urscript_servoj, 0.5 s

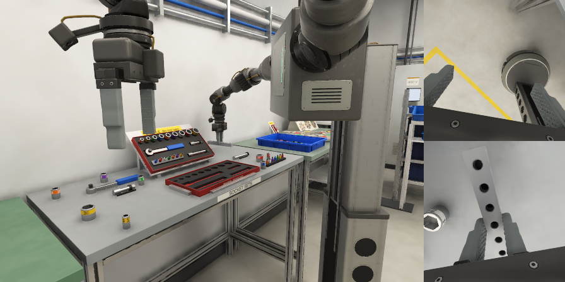R joints 81 72 -117 47 -61 21 101, 366 -773 952, 0 0 -100, -49 -87 1, 24. L joints 143 63 -137 117 -82 20 136, 412 468 1202, 0 0 -100, 0 -100 0, 110. Torso joints 880. Base. Camera 266 826 1255, 9 -98 -18, -100 -9 -2
servoj([1.4050, 1.2608, -2.0373, 0.8153, -1.0563, 0.3659, 1.7541]) # right
rq_move(200) # right
servoj([2.4898, 1.0992, -2.3966, 2.0396, -1.4304, 0.3450, 2.3711]) # left
rq_move(0) # left
set_torso([0.880])
set_base([0.000, 0.000, 0.0000])

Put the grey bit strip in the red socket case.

servoj([1.5098, 1.6164, -1.9323, 1.5867, -1.1514, -0.0068, 1.8016]) # right
rq_move(227) # right
servoj([2.4883, 1.0994, -2.3975, 2.0358, -1.4295, 0.3447, 2.3675]) # left
set_base([0.000, 0.000, 0.0002])
